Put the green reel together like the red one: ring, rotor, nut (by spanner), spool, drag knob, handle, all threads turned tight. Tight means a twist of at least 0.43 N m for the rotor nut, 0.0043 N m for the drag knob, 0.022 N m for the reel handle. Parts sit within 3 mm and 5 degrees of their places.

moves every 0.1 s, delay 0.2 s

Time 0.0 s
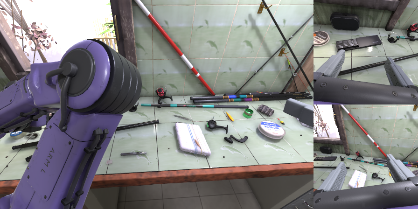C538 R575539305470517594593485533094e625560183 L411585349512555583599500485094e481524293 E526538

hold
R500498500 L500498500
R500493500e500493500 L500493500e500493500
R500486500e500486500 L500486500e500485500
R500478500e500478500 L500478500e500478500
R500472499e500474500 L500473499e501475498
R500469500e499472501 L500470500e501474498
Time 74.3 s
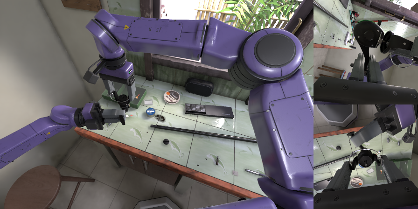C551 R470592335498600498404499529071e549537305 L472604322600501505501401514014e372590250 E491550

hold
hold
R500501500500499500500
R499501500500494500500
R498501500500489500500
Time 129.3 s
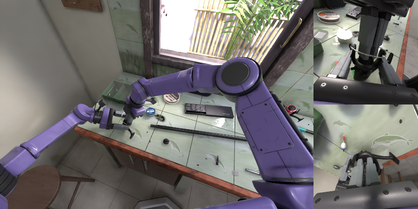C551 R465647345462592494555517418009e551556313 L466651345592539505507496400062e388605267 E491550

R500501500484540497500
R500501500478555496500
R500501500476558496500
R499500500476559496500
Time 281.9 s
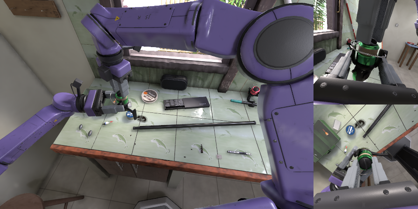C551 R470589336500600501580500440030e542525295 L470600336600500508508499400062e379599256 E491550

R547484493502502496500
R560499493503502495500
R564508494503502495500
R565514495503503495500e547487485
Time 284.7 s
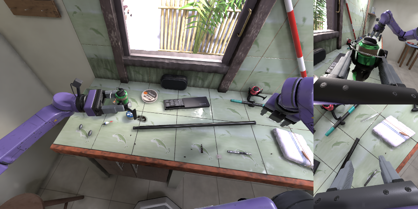C551 R616612324539588526564494423060e630596242 L470600336600500508508499400062e379599257 E491550

R563516486504503494500
R564516485504503494500
R563516485504503494500e477528480
R563516485504502494500e480521483
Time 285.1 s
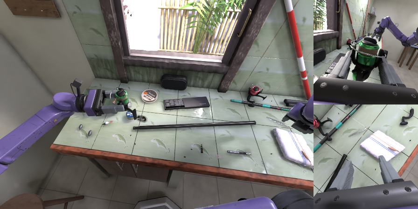C551 R639618319545584529561495421060e623607229 L470600336600500508508499400062e379599257 E491550

R562516485505502495500e485513484
R562516484505502495500e492502482
R562515484505503495500e496496483
R563515484505503494500e499493487
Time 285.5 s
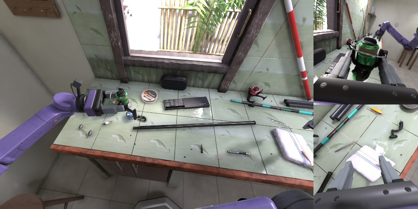C551 R661624314551580532559495419060e616615223 L470600336600500508508499400062e379599256 E491550

R563515485505502495500e500496493
R562516485505502495500
R561517486505502495500
R556525488505502495500e499506508
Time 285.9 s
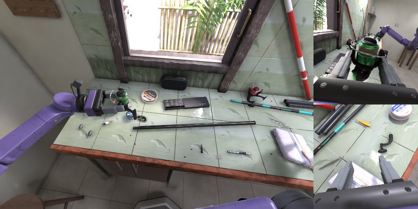C551 R687630308557574536556497417060e616614218 L470600336600500508508499400062e379599257 E491550

R549534490505502495500e502498503
R536538492504502495500e504493497
R522537495504502496500e503492494
R510533497e503493494
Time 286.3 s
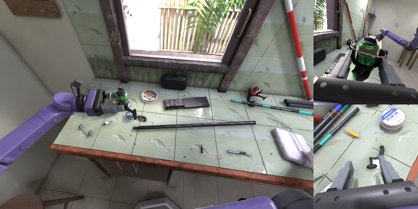C551 R704641304561569538554499416060e616614220 L470600336600500508508499400062e379599256 E491550

R504528498e503493495
R501519499500500499500e503494497
Re501496498
R500502500
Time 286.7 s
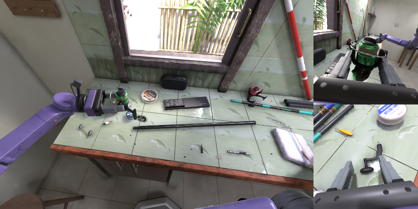C551 R707651303563567539553500415060e617612219 L470600336600500508508499400062e379599257 E491550

hold
hold
R500501500
R501505502e503496501
R502511505500499500500e506493503
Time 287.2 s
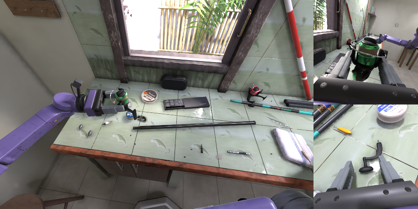C551 R707653303563567539553500415060e617611218 L470600336600500508508499400062e379599257 E491550

R502514505e505495504
R501514503
R500512501
R500509501
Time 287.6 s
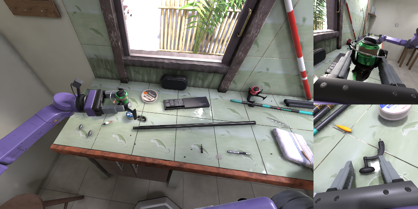C551 R708656305563567539553499415060e619610219 L470600336600500508508499400062e379599257 E491550

R500506500
hold
hold
hold
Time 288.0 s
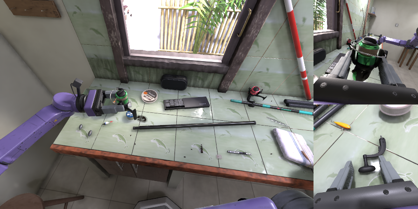C551 R708659305563567540553500415060e619611220 L470600336600500508508499400062e379599257 E491550

hold
R500501500
R500502500
R500503500
R500503500
R499503500
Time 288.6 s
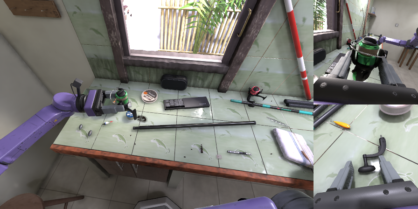C551 R708660305563567540553500415060e619611221 L470600336600500508508499400062e379599257 E491550

R499503500
R499504500
R500500500
hold
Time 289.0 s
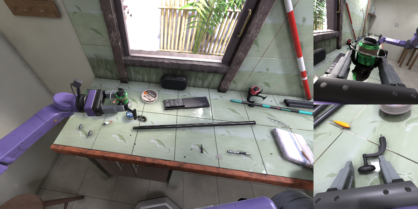C551 R708661305563566540553500415060e619611221 L470600336600500508508499400062e379599257 E491550

hold
hold
hold
hold
hold
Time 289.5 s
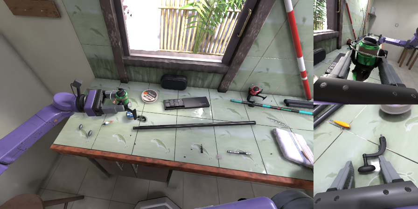C551 R708661305563567540553500415060e619611221 L470600336600500508508499400062e379599257 E491550

R499499499501500500460
R499499499501500501460
R500499499500500501460
R500499500500500500490
R500500500500500500490
R500500500500500500490
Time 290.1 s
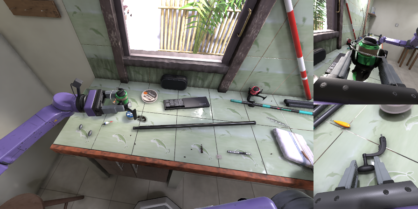C551 R708660305563567540553501416038e619611220 L470600336600500508508499400062e379599257 E491550

hold
hold
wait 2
R500483500499499500500
R500465499497497500500 L500499499
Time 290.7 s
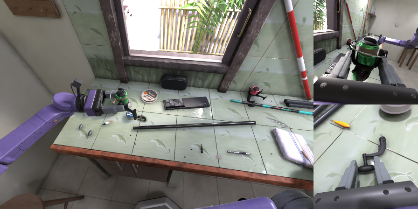C551 R708660305563567540553500416038e619611220 L470600336600500508508499400062e379599257 E491550

R499447499490492500500 L500499497500501500500
R496441498483487500500 L500499496
R488440502479483500500 L500500495500502500500
R477443505478481501500 L501500495500503500500
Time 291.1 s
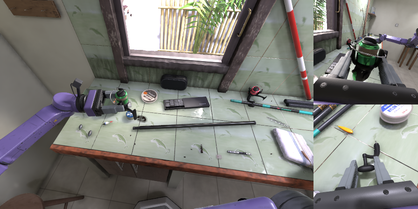C551 R708650304561569539557497418038e621605218 L470600336600500507507499400062e378599256 E491550

R463454509479480502500 L501500494500503500500
R450464512479479502500 L501499493500503500500
R441477514480478503500 L500499492500503500500
R437485514480478503500 L500499492500504499500
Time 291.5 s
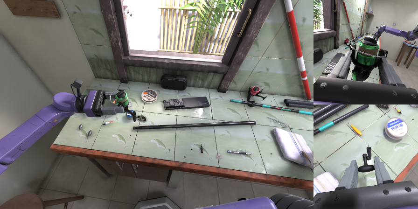C551 R700630306552579532573478436038e627589217 L471600334600500504504499400062e378599256 E491550

R436490515481477504500 L501500493500504499500
R435492515482477504500 L502500493500504500500
R435492515483477505500 L501500492500503500500
R435491514483476506500 L501499492500503500500
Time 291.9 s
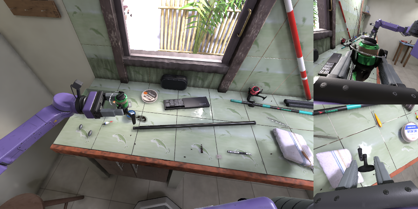C551 R679623311542587525588468466038e629580218 L471600331600499500500499400062e378599256 E491550

R435491514484476506500 L500499493500503500500
R435491514485475507500 L501499494500503500500
R434491515486475507500 L501499495
R434491515487475508500 L501499495500502500500
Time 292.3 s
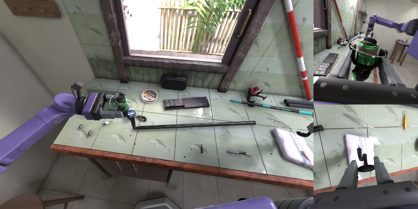C551 R655620317530594516595470500038e631574225 L471600329600500496496499400062e378599256 E491550

R434490515487475508500
R434490515488474509500
R435490515489474510500 L500500499
R435490515490474511500
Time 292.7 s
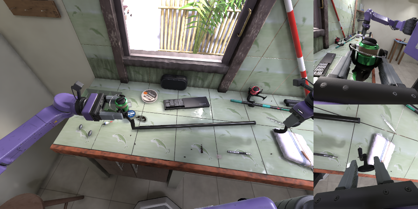C551 R631616322517598507592481534038e633572236 L472600327600500493493499400062e378599256 E491550

R436489514491475511500
R435489514492475511500
R435489514493475512500
R435489515494474513500
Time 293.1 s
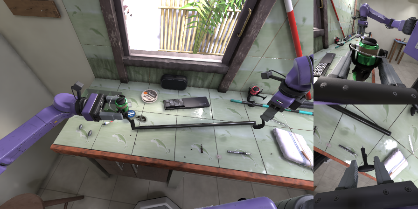C551 R607613328504600497577498564038e633571251 L472600327600500493493499400062e378599256 E491550

R435489515495474514500
R435489515496475514500
R435489514497475514500e479503545
R436489514497475515500e476504544
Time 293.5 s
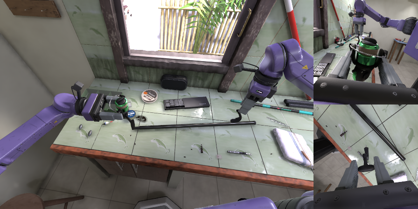C551 R584609333491599488552515584038e629572268 L472600327600500493493499400062e378599256 E491550

R436489515498476516500e472505543
R436489515499476516500e470504541
R435489515500477517500
R435488515501477517500
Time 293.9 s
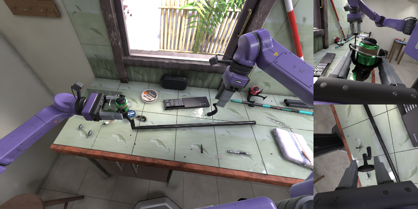C551 R557604340477595478515526596038e617573289 L472600327600500493493499400062e378599256 E491550

R435488516502477518500
R436488515502477519500
R436488515503478519500
R435488514504479520500
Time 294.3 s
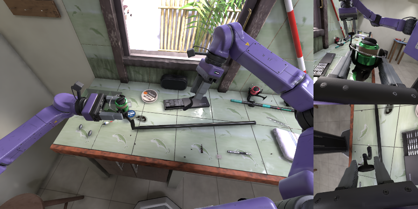C551 R536600344467590471484525595038e607573299 L472600327600500493493499400062e378599256 E491550

R435489510505480520500e454507523
R437490505505482520500e456510519
R446493498504485517500
R456495491504488514500
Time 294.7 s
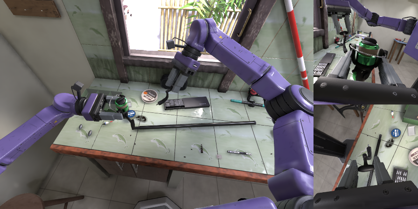C551 R512596349455581463453514587038e591574309 L472600327600500493493499400062e378599256 E491550

R469498487
R479499487
R489499491
R495500496500500501500
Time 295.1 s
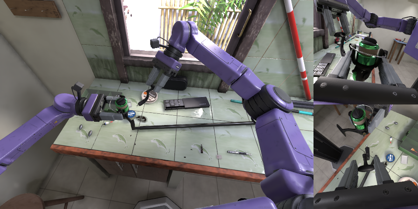C551 R495594347448575458438501578038e580578313 L472600327600500493493499400062e378599256 E491550

R499500499
hold
hold
R499499497499500501500
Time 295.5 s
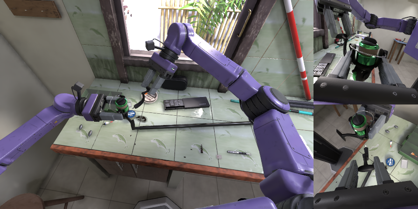C551 R492594345447574458438500578038e580579313 L472600327600500493493499400062e378599256 E491550

R497499495
R496499494499500502500
R496499494499500502500
R496499495498500502500
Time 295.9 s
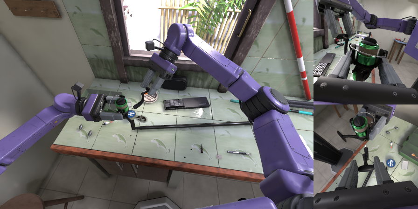C551 R491594344447573458438500578038e580579313 L472600327600500493493499400062e378599256 E491550

R497499495
R497500496
R498500497
R498500498
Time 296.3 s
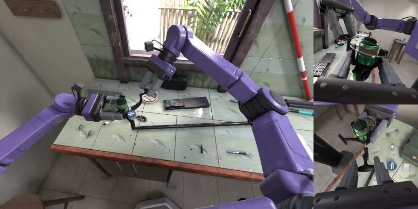C551 R490594342445571456438500578038e580581313 L472600327600500493493499400062e378599256 E491550

hold
R499499499
R499499499
hold
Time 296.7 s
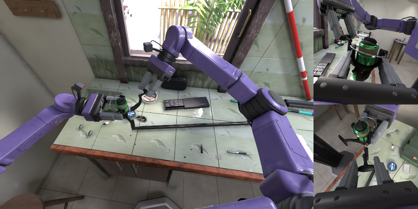C551 R489594341445571456438500578038e579581313 L472600327600500493493499400062e378599256 E491550

R499500499
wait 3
R500500499
hold
hold
R499499499 L500499500500500499500
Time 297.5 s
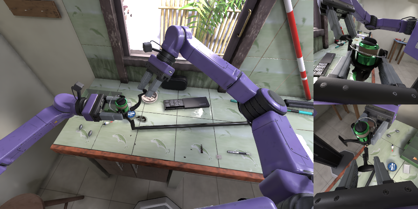C551 R489594341445572456438500578038e579581313 L472600327600500493493499400062e378599256 E491550

hold
hold
R500500499
hold
hold
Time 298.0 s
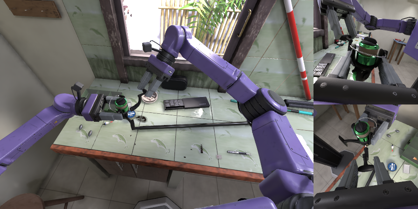C551 R489594341446572456438500578038e579581313 L472600327600500493493498400062e378599256 E491550

hold
R500500500
R501500501
hold
R502499501
R501499502
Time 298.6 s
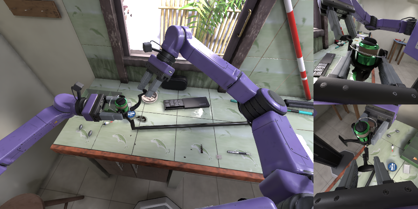C551 R489594341445571456438500578038e579581313 L472600327600499493493499400062e378599256 E491550

R500499502
hold
R499499501
hold
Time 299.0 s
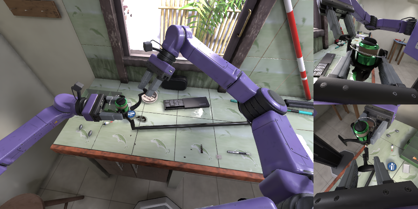C551 R489594342445571456438500578038e579581313 L472600327600499493493499400062e378599256 E491550

hold
R500500500
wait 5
R500499500
hold
R499499499
hold
R499500498
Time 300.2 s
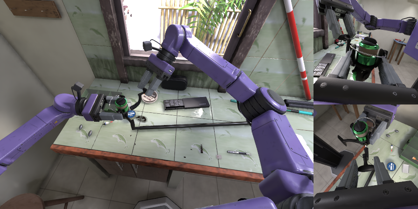C551 R489594342445571456438500578038e578580313 L472600327600499493493499400062e378599256 E491550

R499500499
R499500499
hold
hold
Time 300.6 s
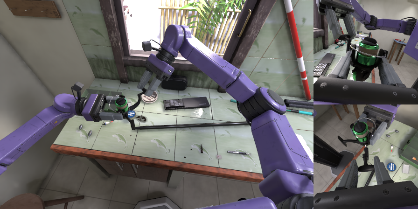C551 R488594342445571456438500578038e578580313 L472600327600499493493499400062e378599256 E491550

R500499499
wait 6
R499499500
hold
hold
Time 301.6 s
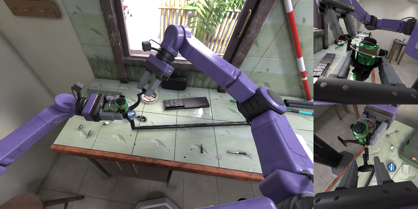C551 R488594342445571456438500578038e578580313 L472600327600499493493499400062e378599256 E491550

R500500499
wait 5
R500499499
R499499499
hold
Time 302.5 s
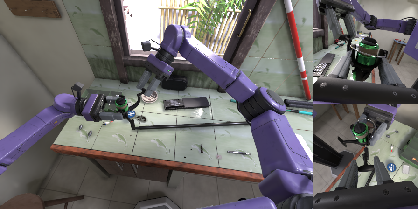C551 R488594342445571456438500578038e578580313 L472600327600499493493499400062e378599256 E491550

R499500499
hold
hold
hold
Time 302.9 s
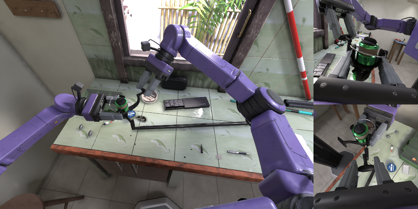C551 R488593341445571456438500578038e578580313 L472600327600499493493499400062e378599256 E491550

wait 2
R499499499
hold
R499499498
R499500498
R499500498
R499500499
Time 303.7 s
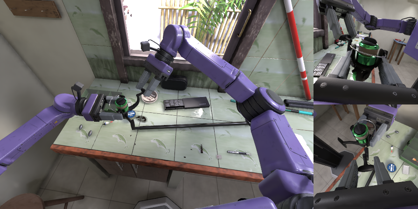C551 R487593341445572456438500578038e578580313 L472600327600499493493499400062e378599256 E491550

R499499499
hold
hold
hold
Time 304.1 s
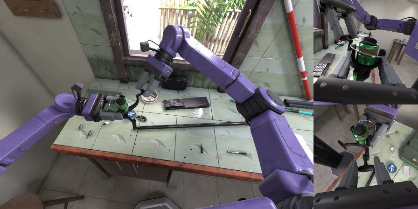C551 R487593341445571456438500578038e578581313 L472600327600499493493499400062e378599256 E491550

hold
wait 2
R497500501
R495500503
R492500506
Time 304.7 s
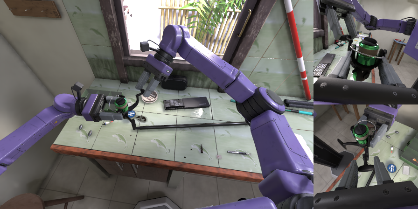C551 R487593341445572456438500578038e578581313 L472600327600499493493499400062e378599256 E491550

R491501509
R489503512
R487506514
R486511515
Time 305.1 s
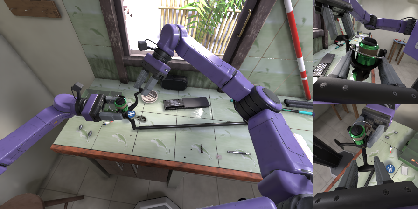C551 R485594343446572456438500578038e575579314 L471600327600499493493499400062e378599256 E491550

R486516515
R487522514
R490527511
R494531507
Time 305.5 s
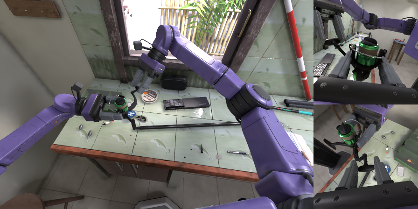C551 R480597348446571456437500578038e568578315 L471600327600499493493499400062e378599256 E491550

R498533501
R503533495
R507531489
R512527484 L502499500500500500500
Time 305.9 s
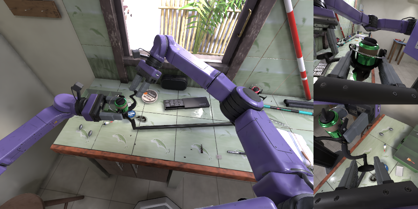C551 R478607351446571456437500578038e564582315 L471600327600499493493499400062e378599256 E491550

R515522479
R518515476e530521490
R520508474
R520499473
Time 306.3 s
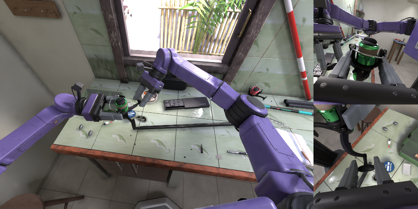C551 R482618347445572457438500578038e572589313 L472600327600500493493498400062e378599256 E491550

R520492474
R518485476
R516479479
R512473483
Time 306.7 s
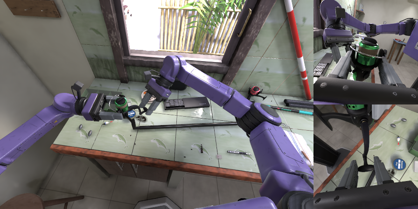C551 R489619337445572457438500578038e583594309 L472599327600500493493498400062e378599256 E491550

R508469488
R503467494
R499466499
R494468506
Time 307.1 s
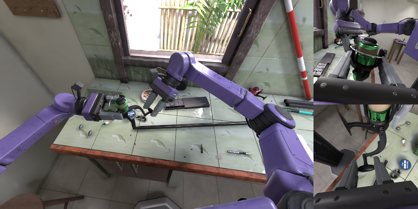C551 R494610331445572457438500579038e590591307 L472600327600500493493498400062e378599256 E491550

R490469511
R486474516
R483479519
R480486522 L500500500
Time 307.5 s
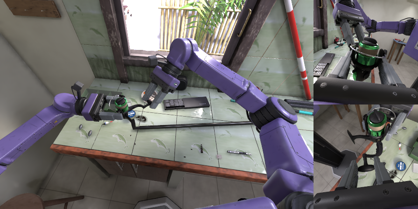C551 R493598333445572457438500579038e587586310 L472600327600500493493498400062e378599256 E491550

R478492524
R478500525
R479507525
R481515522
